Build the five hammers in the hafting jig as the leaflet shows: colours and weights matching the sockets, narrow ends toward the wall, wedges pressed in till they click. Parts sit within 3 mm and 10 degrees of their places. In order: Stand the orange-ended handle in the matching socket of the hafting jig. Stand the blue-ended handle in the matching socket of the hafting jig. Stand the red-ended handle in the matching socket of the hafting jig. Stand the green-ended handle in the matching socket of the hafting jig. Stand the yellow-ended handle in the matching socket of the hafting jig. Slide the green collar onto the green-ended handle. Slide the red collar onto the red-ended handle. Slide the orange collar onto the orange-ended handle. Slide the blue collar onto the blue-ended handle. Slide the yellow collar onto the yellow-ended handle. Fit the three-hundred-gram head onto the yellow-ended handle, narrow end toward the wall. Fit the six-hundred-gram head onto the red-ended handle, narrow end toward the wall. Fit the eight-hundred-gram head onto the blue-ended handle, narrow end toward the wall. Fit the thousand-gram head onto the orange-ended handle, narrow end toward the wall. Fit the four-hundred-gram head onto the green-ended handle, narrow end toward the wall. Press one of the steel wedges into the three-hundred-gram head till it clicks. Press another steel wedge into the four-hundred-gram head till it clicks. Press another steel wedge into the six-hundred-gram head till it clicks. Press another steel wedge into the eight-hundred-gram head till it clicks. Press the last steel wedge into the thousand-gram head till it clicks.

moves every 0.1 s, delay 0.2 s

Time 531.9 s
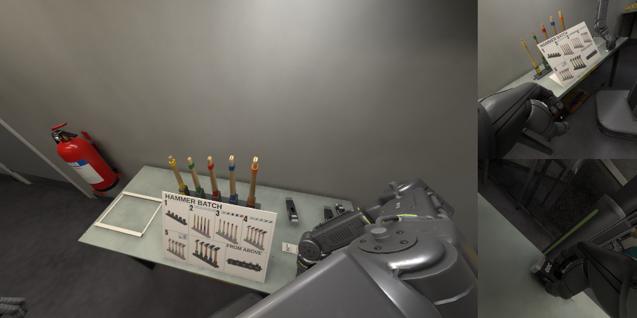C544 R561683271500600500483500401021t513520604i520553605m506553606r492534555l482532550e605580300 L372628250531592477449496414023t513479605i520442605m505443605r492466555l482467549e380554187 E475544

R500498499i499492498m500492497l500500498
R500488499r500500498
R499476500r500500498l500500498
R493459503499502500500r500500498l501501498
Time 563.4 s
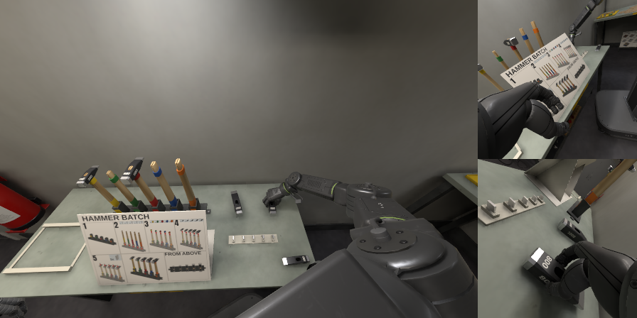C544 R545682357500600501400500498027t512520604i520560606m505560605r492534552l483533547e590592306 L372628250531592477449496414023t513479605i520442605m505443605r492466555l482467549e380554186 E475544

R478446498498500500500
R466440497498501500500
R459439497498501500500r499501498l500501499
R456441497498502500500e500478513
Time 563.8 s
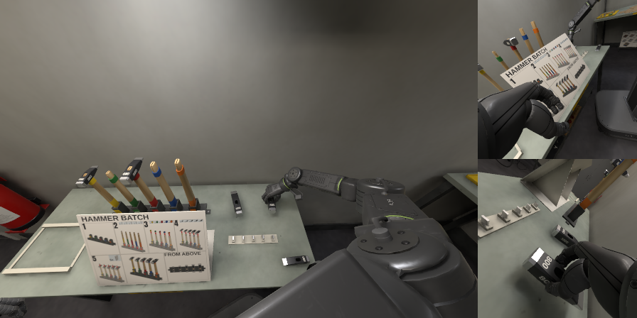C544 R543673357501600500400501498027t512520604i519559606m505560606r492533550l482533545e595586306 L372628250530592477449496414023t513479605i520442605m505443605r492466555l482467549e380553186 E475544

R455442497498502501500e496481514
R455443496498502501500e493484514
R455443496498501502500r500501499l500501499e490488514
R454443496499501502500e487490515
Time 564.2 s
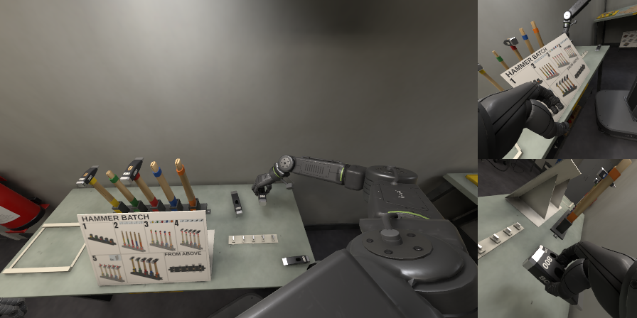C544 R530654356501600498400501500027t512520604i519559606m504560606r491534548l482534544e596578310 L372628250531592477449496414023t513479605i520442605m505443605r492466555l482467549e380553186 E475544

R455443496499502502500e484491516
R454443495500502502500e482490517
R454443495500502503500e478491518
R454444495e476492518
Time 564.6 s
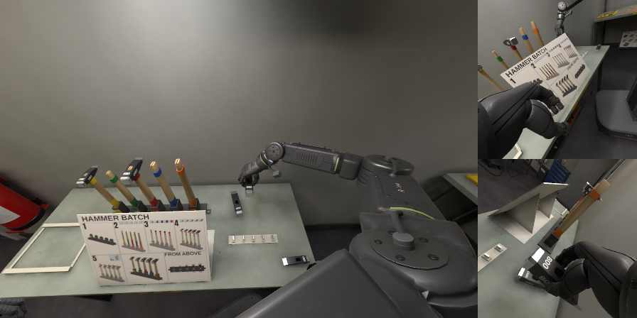C544 R514635355500600496400500501027t512520604i519559606m504560606r492535547l482535543e593574315 L372628250531592477449496414023t513479605i520442605m505443605r492466555l482467549e380553186 E475544

R454444495500501503500e472491519
R454445495501501503500e469489520
R453445495501501503500e466487520
R452447495502501503500e463488519
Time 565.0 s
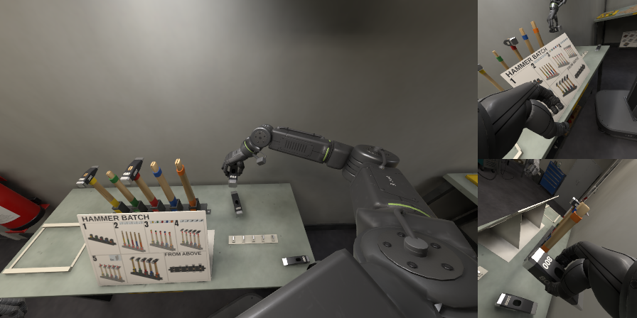C544 R498617354498600496400498503027t512520604i519559606m504560606r492535547l482535543e585571321 L372628250531592477449496414023t513479605i520442605m505443605r492466555l482467549e380553186 E475544

R451448494502501503500e460486518
R449451494502501503500e455485517
R446453494503500502500e449481516
R443458493503499502500e445482513
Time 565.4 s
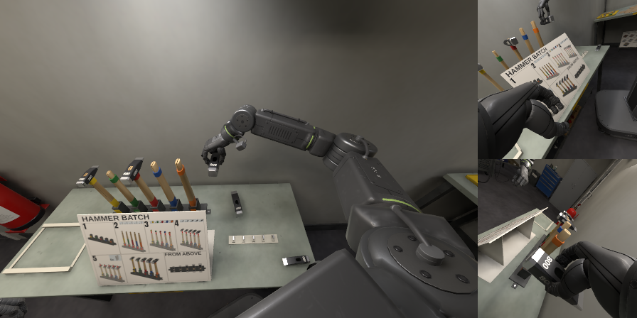C544 R479597353495600497400495505027t512520604i519559606m504559606r492535547l482535543e573566327 L372628250531592477449496414023t513479605i520442605m505443605r492466555l482467549e381553186 E475544

R440464492503499501500e441483509
R437476492503498500500e436486504
R435487492502497498500e430487499
R436503492501496497500e430492493
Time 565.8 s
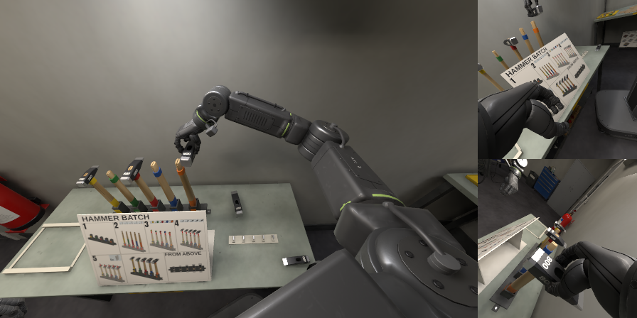C544 R460583351493600500400493504027t512520604i519559606m504559605r492535547l482535543e555560332 L372628250531592477449496414023t513479605i520442605m505443605r492466555l482467549e381553186 E475544

R441515492501496496500e434496488
R454522494501497496500e447501486
R469521496500497496500e460503486
R485514498t501526491i499485496r500501500e477502491
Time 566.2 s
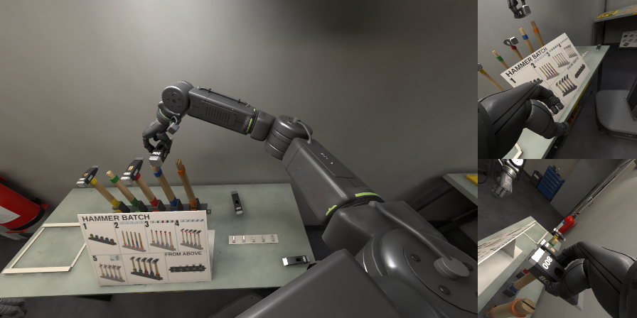C544 R440582349496600500400496500027t512520604i519559606m504559605r492535547l482535543e532557331 L372628250531592477449496414023t513479605i520442605m505443605r492466555l482467549e381553186 E475544

hold
hold
hold
hold
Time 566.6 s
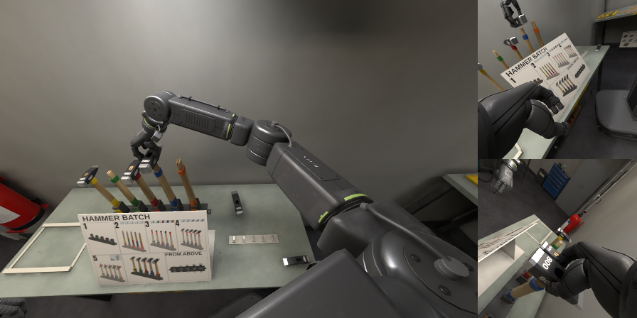C544 R429589348501600499400501497027t512520604i520559606m504560606r492536547l482535543e522558328 L372628250531592477449496414023t513479605i520442605m505443605r492466555l482467549e382553186 E475544

R502497498501501500500
R502499498502503501500
R502500498503505502500
R502502498503505502500
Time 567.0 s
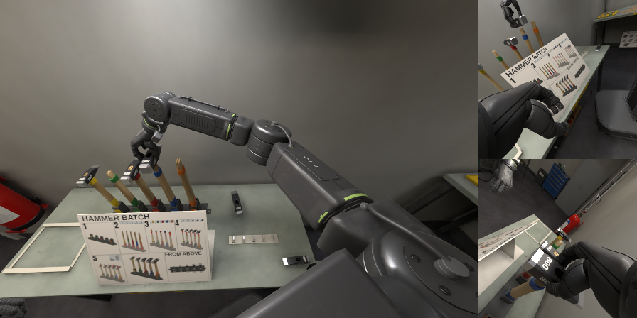C544 R429590348501600500400501497027t511520604i520559606m505560606r492536547l482535543e522558328 L372628250531592477449496414023t513479605i520442605m505443605r492466555l482467549e381553186 E475544

R502503498
R502504498
R502504499
R502504499
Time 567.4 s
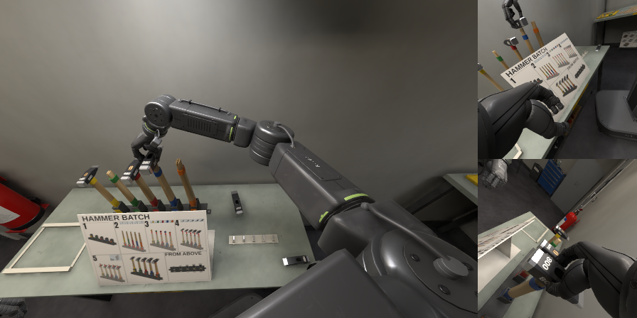C544 R429591348499600503400499502027t511520604i520559606m505560606r492536547l482535543e524559329 L372628250531592477449496414023t513479605i520442605m505443605r492466555l482467549e381553186 E475544

R502504499t504526491m500487494
R502504498
R502503498
R502503498
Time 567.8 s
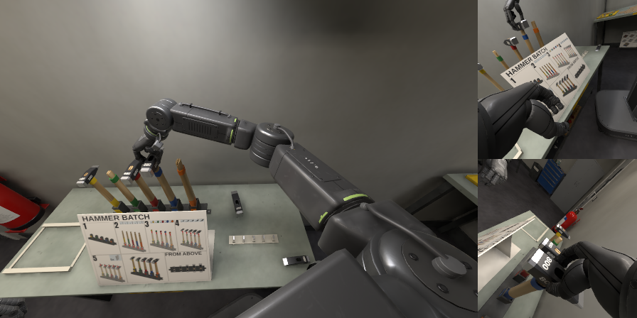C544 R429594348499600503400499503027t511520604i520559606m505560605r492536547l482535543e524560329 L372628250531592477449496414023t513479605i520442605m505443605r492466555l482467549e381553186 E475544

R502503499
R502504499
R502504499
R502504499
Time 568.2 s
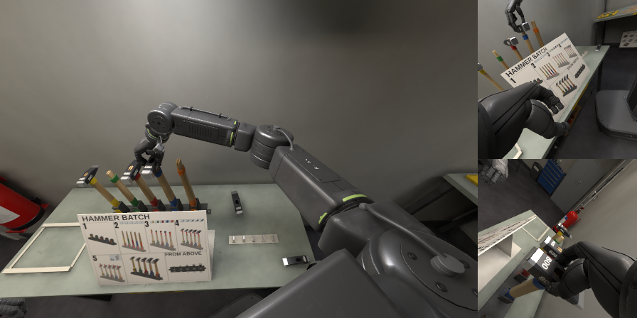C544 R429596348499600503400499503027t512520604i520559606m505559605r492536547l482535543e524561328 L372628250531592477449496414023t513479605i520442605m505443605r492466555l482467549e381553186 E475544

R502504499
R502503499
R502502498
hold
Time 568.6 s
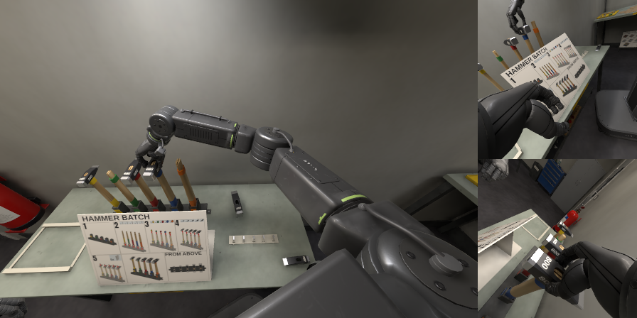C544 R429599348499600503400499503027t512520605i520559606m505559605r492536547l482535543e524563328 L372628250531592477449496414023t513479605i520442605m505443605r492466555l482467549e381553186 E475544

hold
hold
R502497499t502523493i499488497m500489496
R501499499t501510498i499495499m500495499
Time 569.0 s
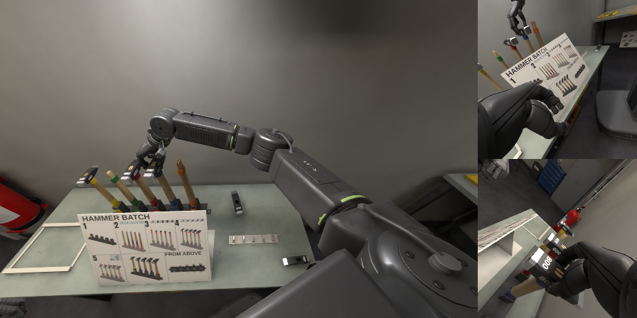C544 R429600348499600503400499503027t512520604i520559606m505559605r492536547l482535543e524563328 L372628250531592477449496414023t513479605i520442605m505443605r492466555l482467549e381553186 E475544

Rt500499500i500501500m500501500
R502497499t500499500i500501500
R502488499t500499500i500502500m500502500
R504477502i500501500m500500499
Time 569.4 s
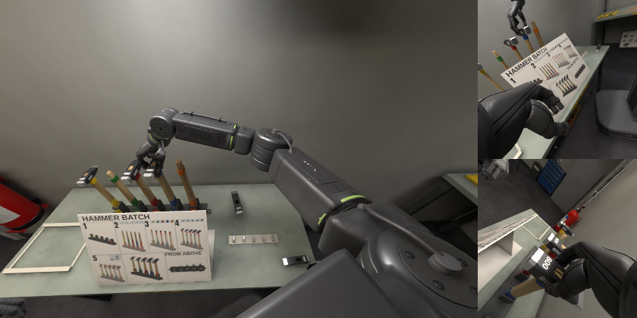C544 R429600348499600503400499503030t512518605i520560606m505561606r492536547l482535543e524564328 L372628250531592477449496414023t513479605i520442605m505443605r492466555l482467549e381553186 E475544

R510468512502499500500t500498500i500502500m500502500
R520467524503498500500t501492500i500507500m500508500r500500502l500500502
R532474535505497501500t501490499i500509499m500510500r500499503l500499503e519485508
R542486540505497501500t501493500m500506500r500498506l500498505
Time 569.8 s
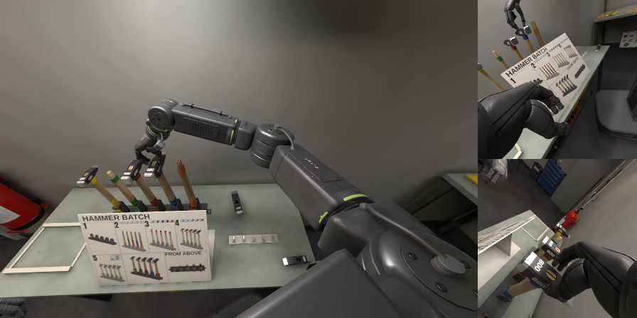C544 R429594349499600504400499502033t512517605i520562606m505562605r492536547l482535543e524561329 L372628250531592477449496414023t513479605i520442605m505443605r492466555l482467549e381553186 E475544

R548504537504497501500t500497500i500503500
R551520530503496500500r500500503l500500502
R549535519502496500500r500500502l501500501
R547544510501496500500r500500502l501500501
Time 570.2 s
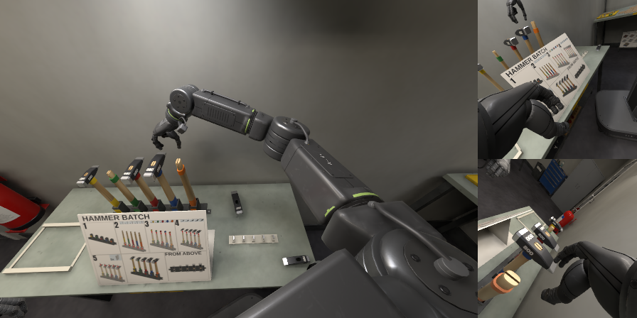C544 R441588362498600509400498499050t513508605i520571605m505571605r492534553l481533548e533558332 L372628250531592477449496414023t513479605i520442605m505443605r492466555l482467549e381553186 E475544

R544550503499496500500
R541553499498496499500l500500501
R539554496497496499500l500500501e530524493
R538555493497496499500
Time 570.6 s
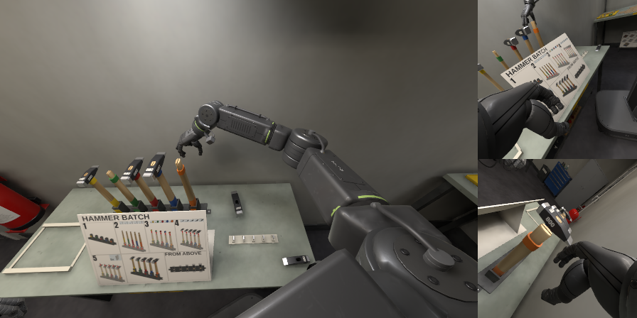C544 R459604367497599511400498493050t512508605i520571606m505570605r492534555l482533549e547566332 L372628250531592477449496414023t513479605i520442605m505443605r492466555l482467549e381553186 E475544

R537555491497496499500
R537555490497496499500
R536555490497496499500
R536555490497496499500
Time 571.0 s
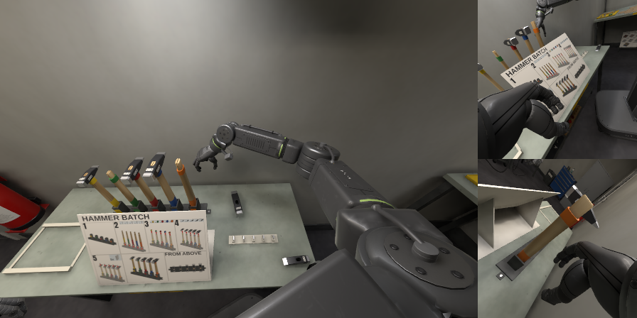C544 R470621365497600508401498489050t512508605i520571606m505570605r492534555l482533550e558575329 L372628250531592477449496414023t513479605i520442605m505443605r492466555l482467549e381553186 E475544

R537555490497496499500
R537554490497496499500
R538554491497496499500e512517487
R537554492498496499500
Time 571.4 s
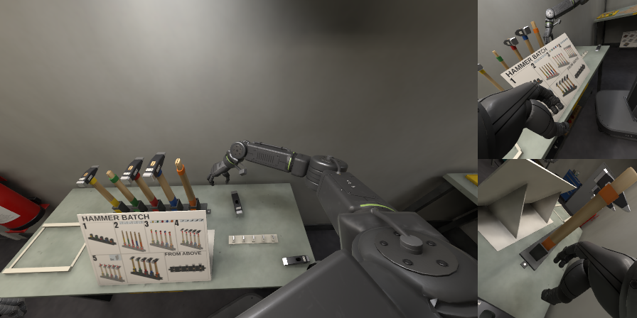C544 R482640362498600504401499484050t512508605i520571606m505570605r492534555l482533550e565583324 L372628250531592477449496414023t513479605i520442605m505443605r492466555l482467549e381553186 E475544

R535554494498497499500
R531552496499497499500
R523544498499497499500
R515534499
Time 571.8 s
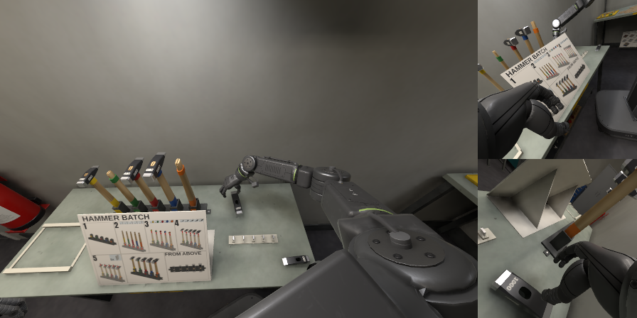C544 R496661359499600500402499479050t512508605i520571606m505570605r492534555l482533550e569590320 L372628250531592477449496414023t513479605i520442605m505443605r492466555l482467549e381554186 E475544

R507519499
hold
R501502499
R501500499
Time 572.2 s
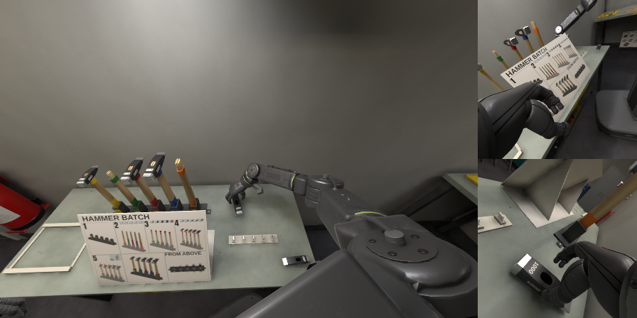C544 R500672359500600500403500477050t512508605i520571606m505570605r492534555l482533550e565595317 L372628250531592477449496414023t513479605i520442605m505443605r492466555l482467549e381554186 E475544

hold
R501501499
R502509499
R502519497t500503500i500498500m500497500
R502524497t500505500i500496500m500495500
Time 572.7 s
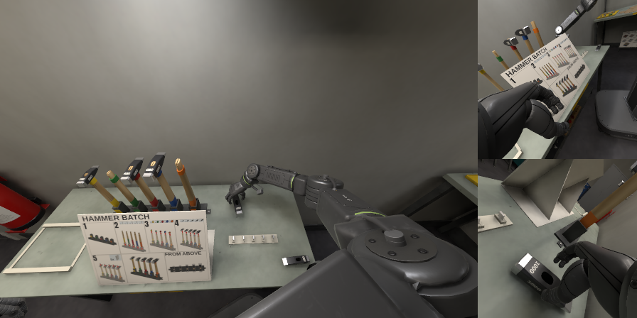C544 R500673359500600500403500477050t512508605i520571606m505570605r492534555l482533550e565596316 L372628250531592477449496414023t513479605i520442605m505443605r492466555l482467549e381554186 E475544

R501523498i500496500m500495500
R501515499t500504500i500495500m500495500
R501507499t500504500i500495500m500495500
Rt500504500i500494500m500495500
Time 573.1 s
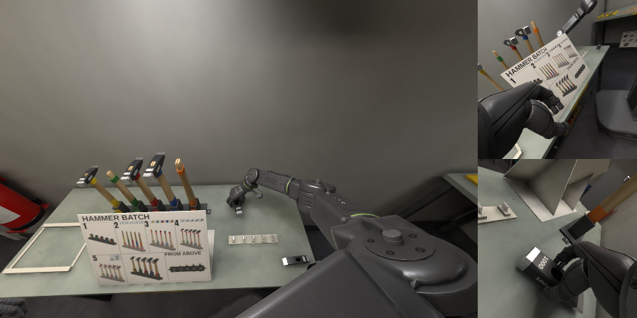C544 R501681358500600500403500477042t513512605i520567606m505566605r492534555l482533550e561599315 L372628250531592477449496414023t513479605i520442605m505443605r492466555l482467549e381554186 E475544

Rt500504500i500494500m500495500
Rt500504500i500494500m500495500
Rt500501500i500498500m500499500
Rt501512498i499494498m500494498r500500499l500500499
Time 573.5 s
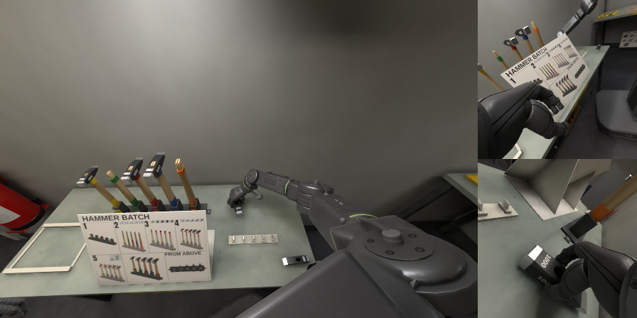C544 R501682358500600500403500477033t513515605i520560606m505560606r492534555l482533550e559600315 L372628250531592477449496414023t513479605i520442605m505443605r492466555l482467549e381554186 E475544

Rt502524494i498488497m500489496r500500497l500500498
Rt503530490i498485495m500486494l501500498
R501498499l501501498
R501489500t503530489i499483495m499484494r500500498l501501498
R500477500500501500500r500500498l500500498
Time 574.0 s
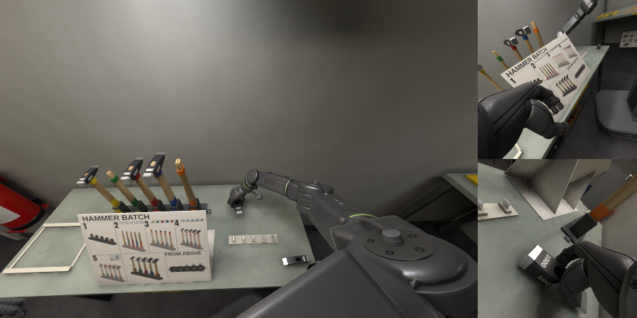C544 R501682358500600500403500477030t513517605i520560605m506560605r492534553l482533548e559600315 L372628250531592477449496414023t513479605i520442605m505443605r492466555l482467549e381554186 E475544

R498459500r500500498l500500498e526480509
R496445499501502500500
R493433498502502500500r500500498l500500498
R490429498502503500500
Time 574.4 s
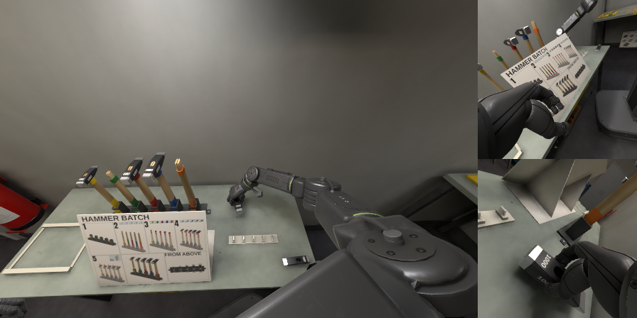C544 R501674358501600500402501478029t513518605i521559605m505560606r492534550l482534545e564597315 L372628250531592477449496414023t513479605i520442605m505443605r492466555l482467549e381553186 E475544

R487428498502503501500
R485429498502504501500r500501499l500501499
R484430497501504502500e510473510
R483431496501505502500e506474510
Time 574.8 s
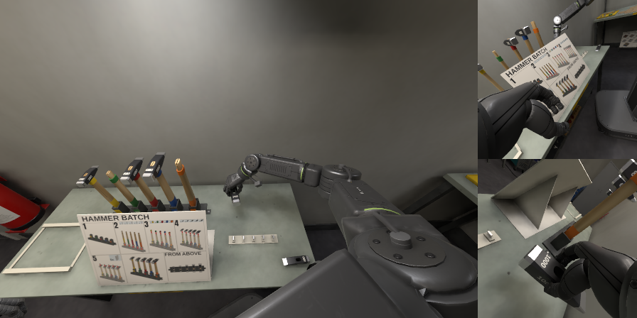C544 R498655357501600503402501481029t513518605i521559605m505559606r492534549l482533544e574587319 L372628250531592477449496414023t513479605i520442605m505443605r492466555l482467549e381553186 E475544

R483432495500505502500e502476510
R481433495500505503500r499501499l500501499e499477510
R480434494499505503500e496479510
R479435493499506503500e493479510
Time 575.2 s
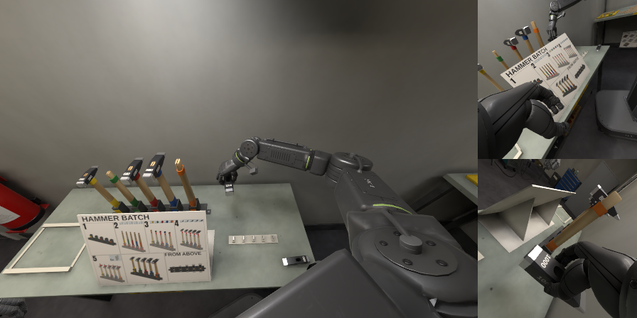C544 R491630356499600504401500487029t513518605i521559605m505559606r492535548l482535543e577579322 L372628250531592477449496414023t513479605i520442605m505443605r492466555l482467549e381553186 E475544

R477436492498506504500e489480511
R475436492498506504500e486480511
R471439491497506503500e477481513
R466441490497505503500e472481513
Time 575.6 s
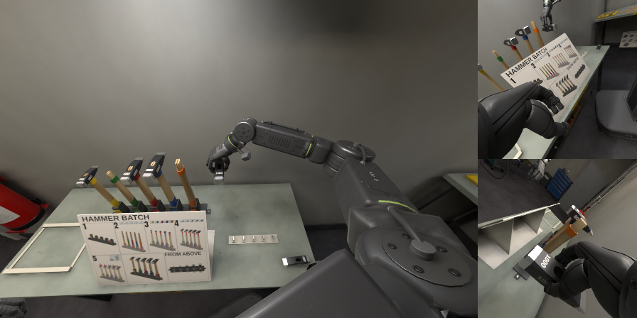C544 R483608354496600503400496494029t513517605i521559605m505559606r491536547l481535542e576571325 L372628250531592477449496414023t513479605i520442605m505443605r492466555l482467549e381553186 E475544

R459448489497504501500e461482514
R453456489498503500500e454482513
R447469489499500497500e444484511
R446482491500498496500e441486507
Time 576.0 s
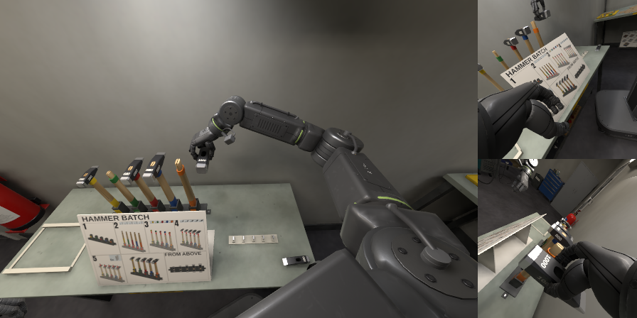C544 R470590352494600500400494500029t513517605i521559605m505559605r491536547l481535542e567565329 L372628250531592477449496414023t513479605i520442605m505443605r492466555l482467549e381553186 E475544

R454495492501497495500e447490503
R466502495501497496500e460493500
R482503497
R494501499501499499500
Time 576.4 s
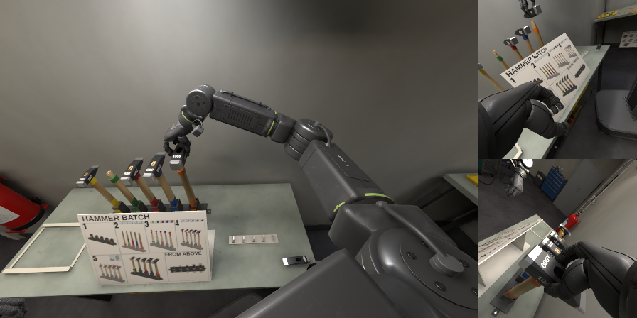C544 R453585349499600499400499498029t513517605i521559605m505559606r491536547l481535542e549560333 L372628250531592477449496414023t513479605i520442605m505443605r492466555l482467549e381553186 E475544

hold
hold
hold
hold
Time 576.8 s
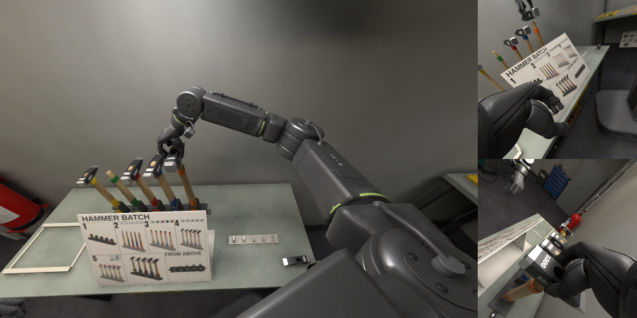C544 R450587349501600499400501497029t513517605i521559605m505559606r491536547l481535542e543559332 L372628250531592477449496414023t513479605i520442605m505443605r492466555l482467549e381553186 E475544

R502498499502499501500
R504499500503499501500
R504501500503499501500
R504502500
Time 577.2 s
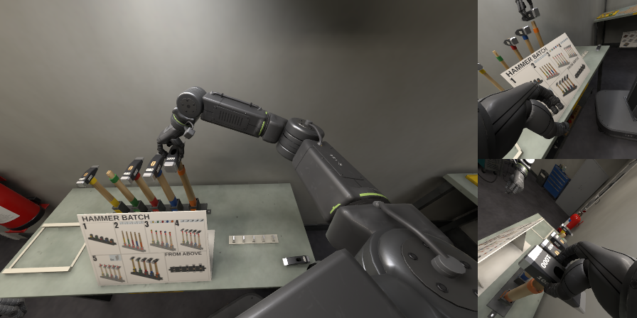C544 R450587349500600501400500496029t513517605i521559605m505559606r491536547l481535542e543559332 L372628250531592477449496414023t513479605i520442605m505443605r492466555l482467549e381553186 E475544

R502503499
R502504499
R502504499
R502504499
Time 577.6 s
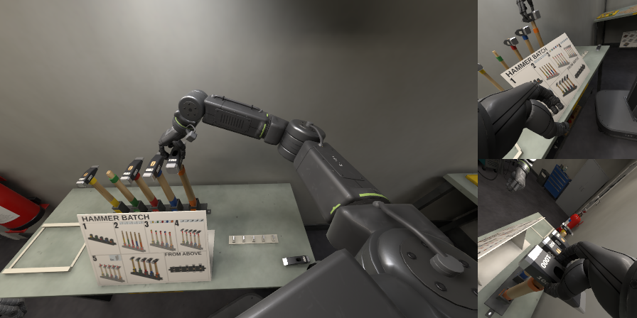C544 R450589349500600502400500496029t513517605i521559605m505559606r491536547l481535542e544560332 L372628250531592477449496414023t513479605i520442605m505443605r492466555l482467549e381553186 E475544

R502503499
R502503498
R502503498
R502503498
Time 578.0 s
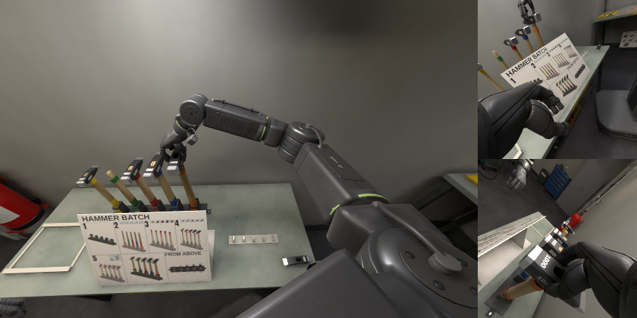C544 R450592349500600502400500496029t513517605i521559605m505559606r491536547l481535542e544562332 L372628250531592477449496414023t513479605i520442605m505443605r492466555l482467549e381553186 E475544

R502503499
R502503499
R502503499
R502503499
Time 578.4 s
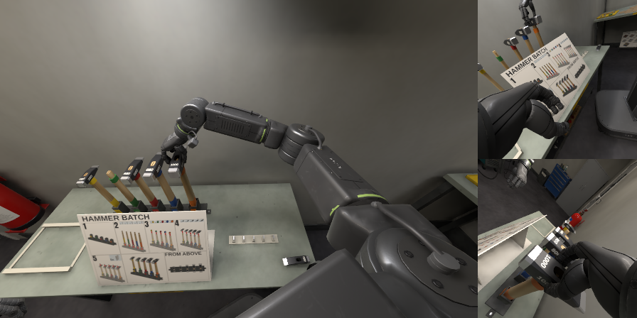C544 R450594349500600502400500496029t513517605i521559605m505559606r491536547l481535542e544563332 L372628250531592477449496414023t513479605i520442605m505443605r492466555l482467549e381553186 E475544

R502503499
R502503499
R502503498
hold
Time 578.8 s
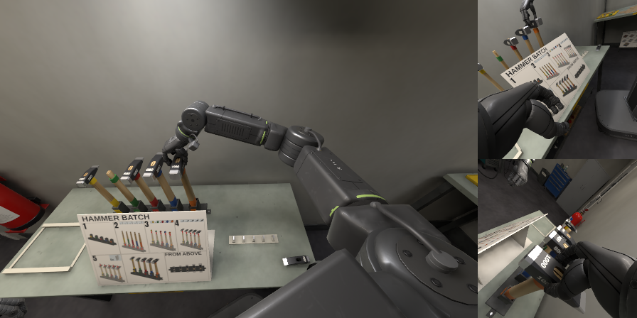C544 R450596349500600502400500496029t513517605i521559605m505559606r491536547l481535542e545564332 L372628250531592477449496414023t513479605i520442605m505443605r492466555l482467549e381553186 E475544

hold
hold
hold
R501500499t503524493i498487497m500488495
Rt501508499i499496500m500496499
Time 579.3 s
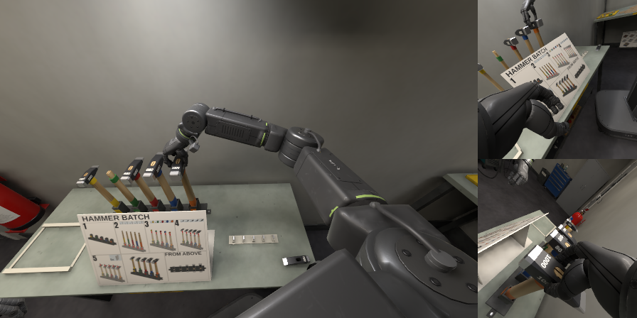C544 R450598349500600502400500496029t513517605i521559605m505559605r491536547l481535542e545565332 L372628250531592477449496414023t513479605i520442605m505443605r492466555l482467549e381553186 E475544

R502499499t500499500i500501500m500501500
R502497500t500499500i500501500
R502488500t500499500i500502500m500502500
R505477499
R520471496502498501500t500497500i500504500m500504500
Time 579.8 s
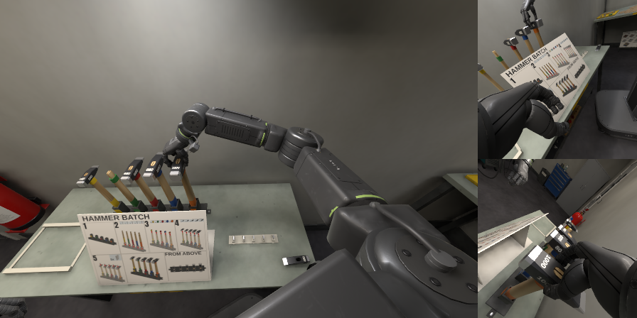C544 R450598349500600503400500496033t513515605i521561606m506561606r491536547l481535542e544565332 L372628250531592477449496414023t513479605i520442605m505443605r492466555l482467549e381553186 E475544

R539473493503496501500t500496499i500505499m500505499r500500503l500499503
R556484487503493501500t500497499r500499503l501497503e552494499
R565495482503490500500t500499500i499501500m500501500r500499506l500499504
R566508476503486499500t500501500l501498503
